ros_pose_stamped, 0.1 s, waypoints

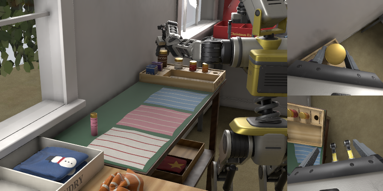R 465 14 271, 0 0 -100, 0 -100 0, 110. L 707 408 119, 50 20 -84, 37 -93 0, 55. Base. Camera -1559 476 678, 94 2 -34, 2 -100 1
right_pose: {position: {x: 0.4654, y: 0.0137, z: 0.2714}, orientation: {x: -1.000, y: 0.000, z: 0.000, w: 0.000}}
right_gripper: {position: 0.1100}
left_pose: {position: {x: 0.7071, y: 0.4085, z: 0.1195}, orientation: {x: -0.942, y: -0.178, z: -0.278, w: 0.054}}
left_gripper: {position: 0.0554}
base: {forward: 0.0000, left: 0.0000, turn_left: 0.000}

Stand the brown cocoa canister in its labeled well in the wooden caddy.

right_pose: {position: {x: 0.4656, y: 0.0143, z: 0.2713}, orientation: {x: -1.000, y: 0.000, z: 0.000, w: 0.000}}
left_pose: {position: {x: 0.7072, y: 0.4084, z: 0.1044}, orientation: {x: -0.942, y: -0.181, z: -0.278, w: 0.055}}
left_gripper: {position: 0.0495}
